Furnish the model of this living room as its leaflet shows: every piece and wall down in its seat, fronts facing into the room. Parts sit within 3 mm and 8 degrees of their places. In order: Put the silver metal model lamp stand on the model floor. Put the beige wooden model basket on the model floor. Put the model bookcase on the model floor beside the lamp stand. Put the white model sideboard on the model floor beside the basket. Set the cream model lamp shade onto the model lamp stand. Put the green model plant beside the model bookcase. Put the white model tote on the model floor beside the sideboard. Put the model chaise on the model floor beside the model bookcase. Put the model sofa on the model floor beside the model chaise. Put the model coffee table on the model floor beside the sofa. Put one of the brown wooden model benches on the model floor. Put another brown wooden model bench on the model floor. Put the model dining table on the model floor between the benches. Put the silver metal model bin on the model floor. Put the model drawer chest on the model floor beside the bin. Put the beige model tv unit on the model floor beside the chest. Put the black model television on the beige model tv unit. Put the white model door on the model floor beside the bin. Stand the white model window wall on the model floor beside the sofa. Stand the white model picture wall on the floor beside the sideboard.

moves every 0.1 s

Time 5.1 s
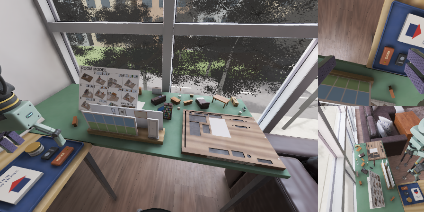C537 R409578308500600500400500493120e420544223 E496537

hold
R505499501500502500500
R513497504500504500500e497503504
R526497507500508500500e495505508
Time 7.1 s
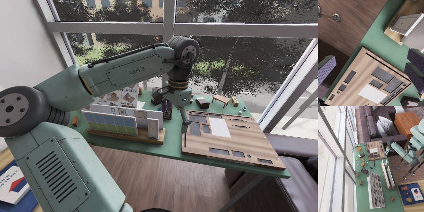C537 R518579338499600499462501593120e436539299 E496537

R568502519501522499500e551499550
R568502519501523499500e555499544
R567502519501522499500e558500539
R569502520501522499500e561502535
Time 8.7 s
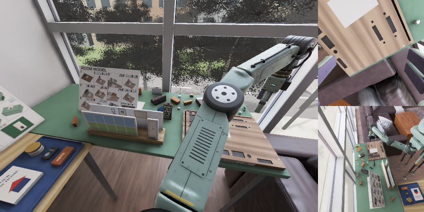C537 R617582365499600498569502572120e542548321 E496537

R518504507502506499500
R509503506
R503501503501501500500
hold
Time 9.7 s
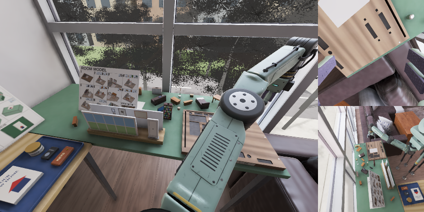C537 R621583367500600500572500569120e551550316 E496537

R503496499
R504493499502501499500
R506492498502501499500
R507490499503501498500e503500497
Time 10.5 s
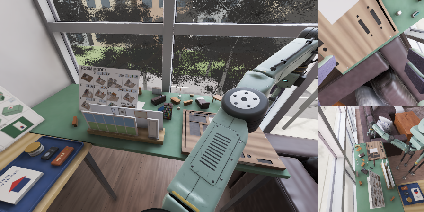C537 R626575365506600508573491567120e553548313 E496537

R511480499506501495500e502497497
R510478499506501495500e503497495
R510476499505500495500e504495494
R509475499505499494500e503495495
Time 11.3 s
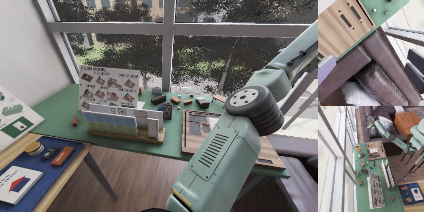C537 R633555366522595523568469566120e556544309 E496537

R502475504504496494500e502496495
R500476506503495493500e502497496
R498478507503495493500e503498497
R496482508502494494500e503499497
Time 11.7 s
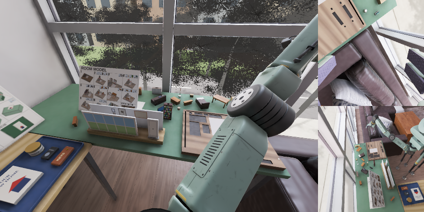C537 R633545368529591528560460569120e557543307 E496537

R495484509501493495500e502498495
R493487510500492495500e503498497
R492492511499492496500e502500496
R491497511498492497500e502501496
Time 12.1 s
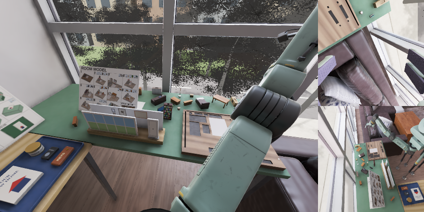C537 R630540372533589531550456575120e558542306 E496537

R490501510497492498500e502502496
R490505509497492499500e504503497
R490510509496492499500e505503498
R491514508495493500500e504503497
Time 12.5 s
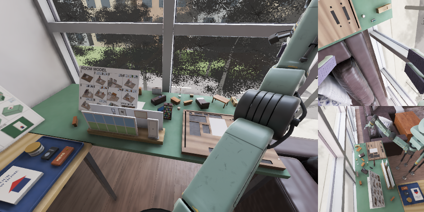C537 R626542376532590530540459582120e559543305 E496537

R491518506494493502500e503503497
R492520504494494503500e505502497
R493522502494494504500e504504496
R494525500494495504500e506504498
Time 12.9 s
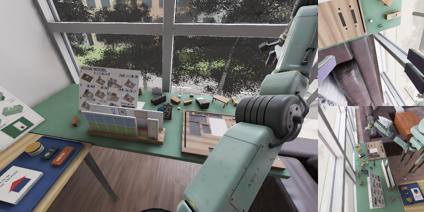C537 R623550378527593524533468589120e561544304 E496537

R495526499494496505500e505504497
R496526497494497505500e505504497
R497526494494497506500e505504497
R497527493494497506500e506505497
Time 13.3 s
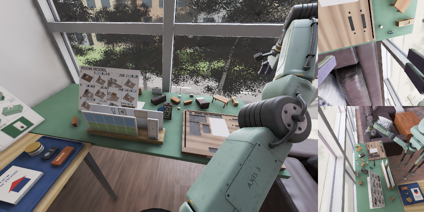C537 R621561377520597516530478593120e563546303 E496537

R498525492494498506500e504504497
R499524491494499506500e503504498
R499523491495500506500e504504497
R500522491496500506500e505504497
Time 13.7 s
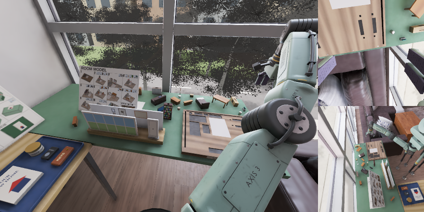C537 R620571373512599509530488595120e565548301 E496537

R500520490496500506500e504504497
R500517490496500505500e503503498
R500516491496501504500e503503497
R500513492497501504500e503503498
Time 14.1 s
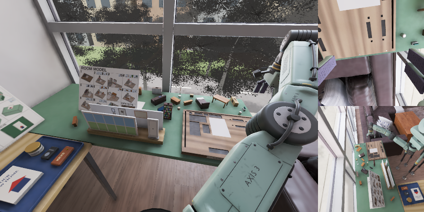C537 R620579369505600503531496595120e567550300 E496537

R500511493498501504500e502502498
R500509494499501503500e503501498
R501507496499501502500e501501499
R500504497
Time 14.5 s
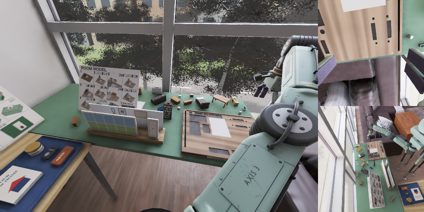C537 R621582367501600500533499595120e568550299 E496537

R500502498499500501500
hold
hold
hold
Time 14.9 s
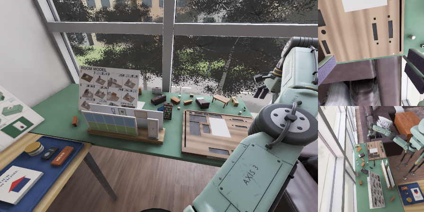C537 R621583366500600500533500595120e567550300 E496537

R494498500500499500460
R487496501500498500460
R477498501500497500460
R468501502500496500460
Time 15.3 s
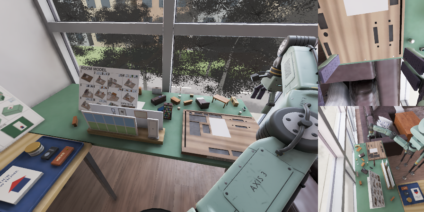C537 R616582367500600500530500595106e571550294 E496537

R464503502500495500460
R464503503500495501460
R469503503500496501460e506501490
R474502503500497501460e503499492
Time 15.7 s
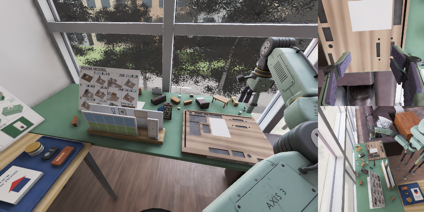C537 R601583368501600500524500597070e576551286 E496537

R483503502500498501466e502500495
R490505501500498501500
R496505500
hold
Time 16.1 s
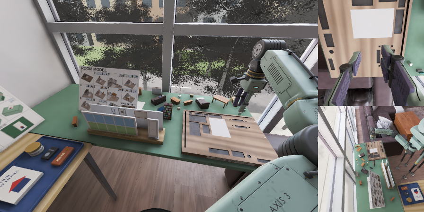C537 R596585368500600500521500598036e577552285 E496537

hold
hold
B502501497
B507505489
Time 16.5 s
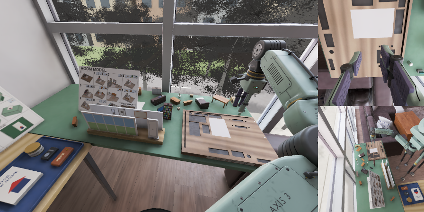C537 R596585368500600500521500598036e577552285 E496537

B515510477
B524515464
B533519453
B540522443
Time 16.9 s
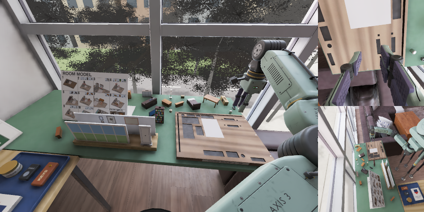C537 R596585368500600500521500598036e576552284 E496537

B545525435
B549528429
B552529424
B553529422
